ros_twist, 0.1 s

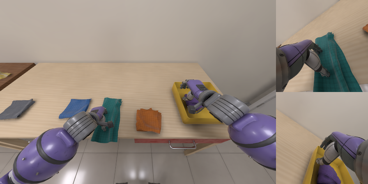R 496 -241 929, 45 1 -90, 90 1 45, 44, tips 15 17 124, 21 76 125, 4 76 125, -12 77 122. L 391 182 816, 1 -1 -100, -98 -21 -1, 81, tips 15 1 126, 21 -97 126, 4 -95 126, -12 -92 122. Base. Head 0 48. Camera 172 0 1291, 67 0 -74, 0 -100 0

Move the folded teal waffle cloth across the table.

right_twist: {linear: {x: 0.000, y: 0.000, z: 0.000}, angular: {x: 0.00, y: 0.00, z: 0.00}}
right_gripper: {position: 0.044}
right_thumb: {thumb_x: 0.000, thumb_y: 0.000, thumb_z: 0.000}
right_index: {index_x: 0.000, index_y: 0.000, index_z: 0.000}
right_middle: {middle_x: 0.000, middle_y: 0.000, middle_z: 0.000}
right_ring: {ring_x: 0.000, ring_y: 0.000, ring_z: 0.000}
left_twist: {linear: {x: -0.023, y: 0.000, z: 0.000}, angular: {x: 0.00, y: 0.00, z: 0.00}}
left_gripper: {position: 0.086}
left_thumb: {thumb_x: 0.000, thumb_y: 0.000, thumb_z: 0.000}
left_index: {index_x: 0.000, index_y: 0.000, index_z: 0.000}
left_middle: {middle_x: 0.000, middle_y: 0.000, middle_z: 0.000}
left_ring: {ring_x: 0.000, ring_y: 0.000, ring_z: 0.000}
cmd_vel: {linear: {x: 0.000, y: 0.000}, angular: {z: 0.00}}
head: {pan: 0.00, tilt: 0.00}
